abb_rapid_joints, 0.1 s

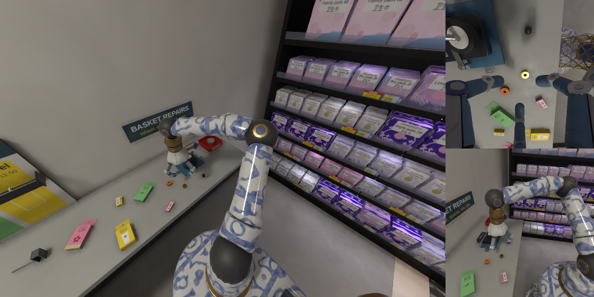R joints 73 52 91 109 -55 80 -110, 463 -100 99, 1 -2 -100, -79 61 -2, 59, tips 0 -37 139, 32 19 139, -32 19 139. Torso joints 479. Base. Camera -1 92 651, 53 -53 -66, -71 -71 0
MoveAbsJ [73.2,52.1,91.3,108.6,-54.6,79.6,-110.0], vmax, fine, tool0;
g_MoveTo 58.8;
Set_thumb [0.0,-37.3,139.4];
Set_index [32.5,19.0,139.2];
Set_middle [-32.3,18.7,139.1];
Set_torso [478.6];
Set_base [0.0,0.0,0.0];

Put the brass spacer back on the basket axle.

MoveAbsJ [72.8,53.6,88.9,114.2,-57.2,75.1,-106.4], vmax, fine, tool0;
g_MoveTo 58.9;
Set_thumb [0.0,-38.2,140.0];
Set_index [32.6,19.1,139.2];
Set_middle [-32.2,18.2,139.3];
Set_base [-0.1,-0.2,0.0];
